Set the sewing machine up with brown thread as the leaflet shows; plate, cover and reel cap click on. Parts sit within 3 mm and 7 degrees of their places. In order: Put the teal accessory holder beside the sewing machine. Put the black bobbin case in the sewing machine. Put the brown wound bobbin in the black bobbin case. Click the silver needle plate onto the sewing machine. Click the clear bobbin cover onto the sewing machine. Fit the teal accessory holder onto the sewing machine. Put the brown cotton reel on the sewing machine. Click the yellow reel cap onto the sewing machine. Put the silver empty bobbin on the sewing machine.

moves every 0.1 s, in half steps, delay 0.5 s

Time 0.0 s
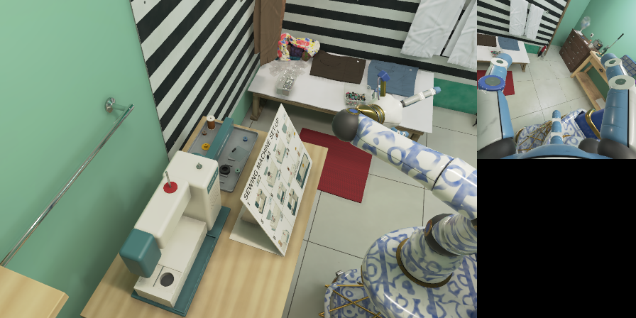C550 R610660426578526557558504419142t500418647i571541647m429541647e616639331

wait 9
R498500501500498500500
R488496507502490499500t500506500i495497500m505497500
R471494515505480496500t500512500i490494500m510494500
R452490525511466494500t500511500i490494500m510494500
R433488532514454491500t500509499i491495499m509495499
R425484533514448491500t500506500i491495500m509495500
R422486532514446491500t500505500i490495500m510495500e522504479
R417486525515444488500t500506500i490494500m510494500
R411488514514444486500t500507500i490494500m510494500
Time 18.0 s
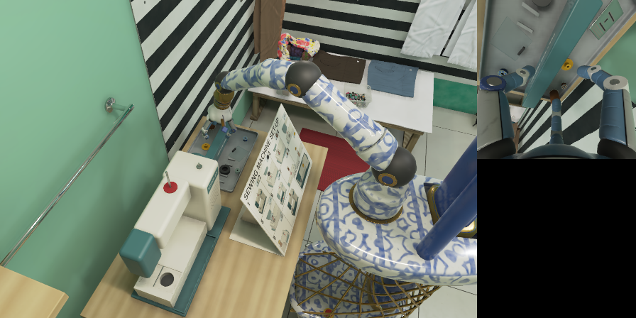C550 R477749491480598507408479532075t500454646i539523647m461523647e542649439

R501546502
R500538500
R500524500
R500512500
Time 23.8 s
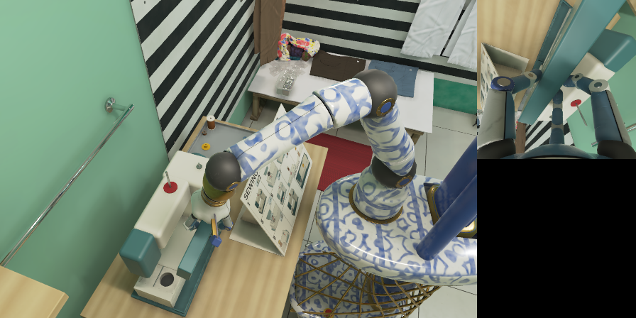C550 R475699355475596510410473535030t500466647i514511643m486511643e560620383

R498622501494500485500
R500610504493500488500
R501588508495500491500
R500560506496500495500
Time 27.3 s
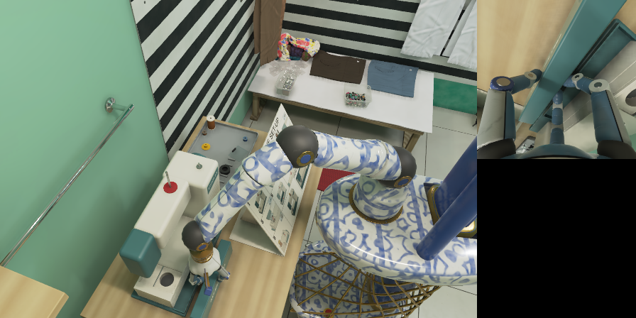C550 R475761352503600499406503533030t500466647i514511643m486511643e532650381

hold
hold
hold
R501500502t500516495i500493499m500493499
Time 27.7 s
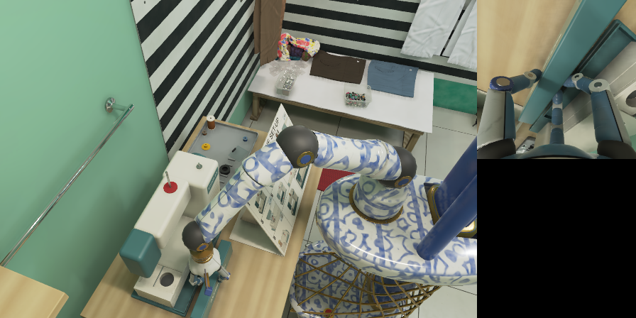C550 R475761352503600499406503533030t500466647i514510643m486510643e532650381

Rt500505499i500498500m500498500
Rt500499500i501500500m499500500
Rt500499500i502500500m498500500
Rt500499500i503501500m497501500
Rt500499499i503501500m497501500
Rt500495499i509504501m490504501
Rt500490500i516508503m484508503
Rt500493500i516507503m484507503
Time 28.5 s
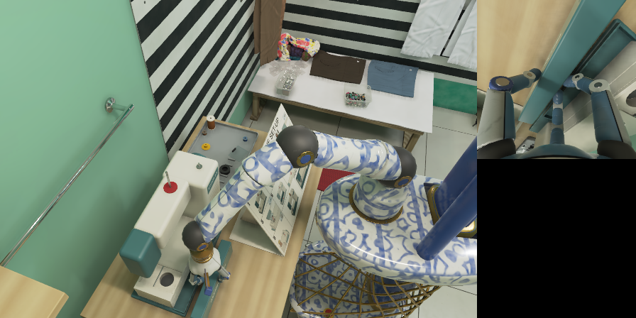C550 R475761352503600499406503533033t500463647i515511643m486511643e532650381

Rt500498500i511505502m489505502
Rt500503500i506503501
R502498499t500504500m497501500
R504494499
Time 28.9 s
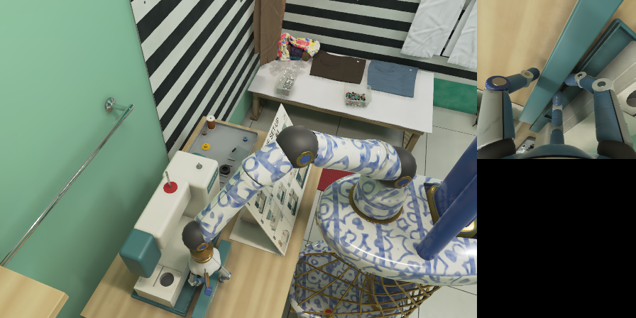C550 R475762352503600499406503533050t500458646i523515644m476515645e532650381

R502486499t500502500
R500474500i501500500
R500456500
R500442500498500501500
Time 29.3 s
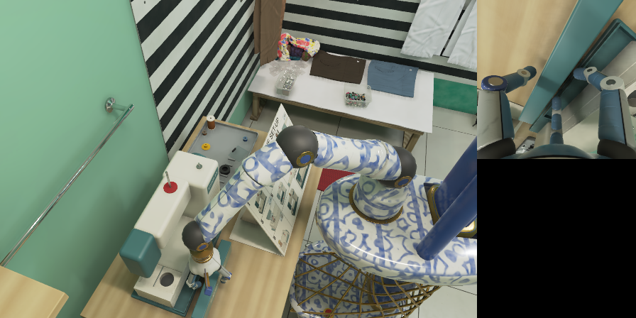C550 R476761352503600499406503533066t500457647i534520647m466520646e532650381

R504442505498498505500
R503438514497494514500
R501416525495490526500
R498392535495488532500
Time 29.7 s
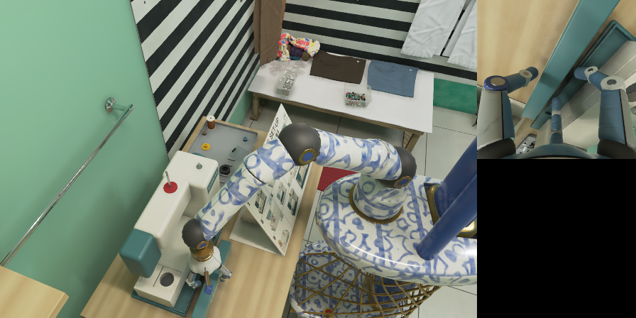C550 R476756352503600499406503533066t500459647i535520647m465520646e534647382

R496380540497486537500
R493380543500484539500
R493382548501484536500
R493386556502484533500
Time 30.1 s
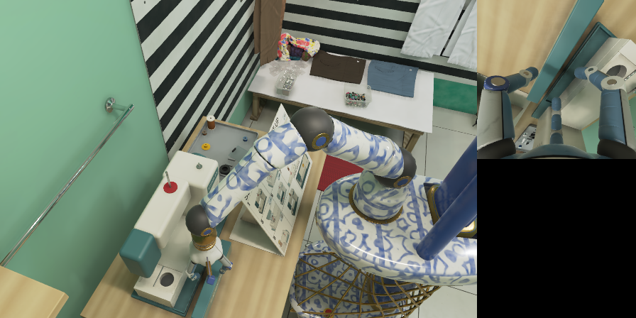C550 R476742354492600496405494529066t500459647i535520647m465520646e542634386

R495398572508480531500
R502414589512478525500
R509434603518478519500
R516452616521478511500
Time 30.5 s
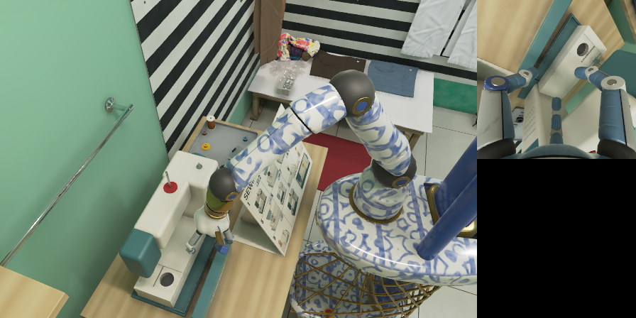C550 R474716363466594493407468519066t500459647i535520647m465520646e561618393

R520468621526478505500
R523484622528478500500
R525496623529478498500
R526504625530480495500
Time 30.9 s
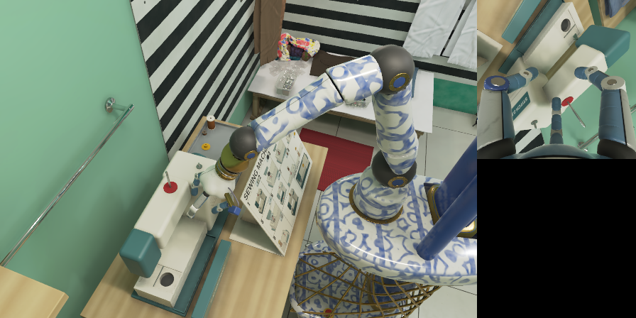C550 R474697381449586494414449502066t500459647i535520647m465520646e578610399

R527516622527480492500
R525526621524478491500
R522538620519476488500
R519550617514476486500
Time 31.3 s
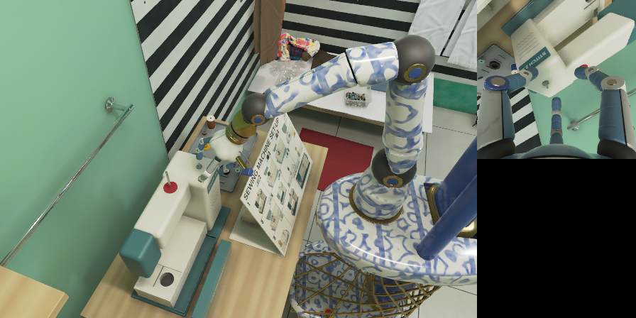C550 R479693408448585502417449478066t500459647i535520647m465520646e586608402

R515568606506476483500
R510584593498476479500
R504598578491478478500
R500608566486480475500e431564601
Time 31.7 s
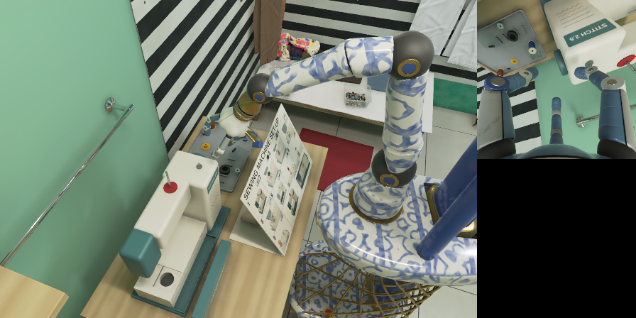C550 R484698434452587510419460457066t500459647i535520647m465520646e585609408

R499614554485480478500e434576598
R498618546486480480500
R500622534488482485500
R498622524490484491500
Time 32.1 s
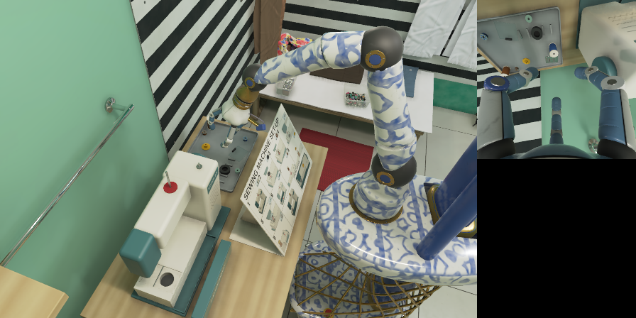C550 R486715454464593502423472443066t500459647i535520647m465520646e572616423

R501618513494486496500
R501602502497488499500
R501572497498492501500
R499544498
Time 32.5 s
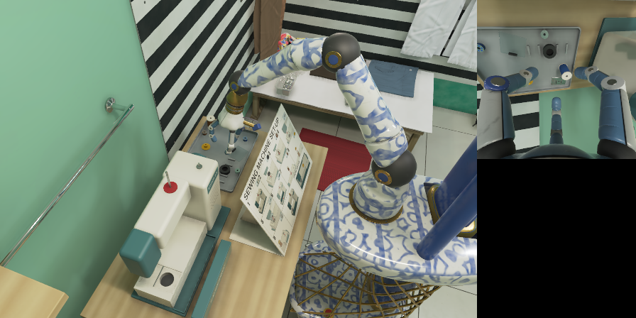C550 R486741464480597488428477435066t500459647i535520647m465520646e559634442

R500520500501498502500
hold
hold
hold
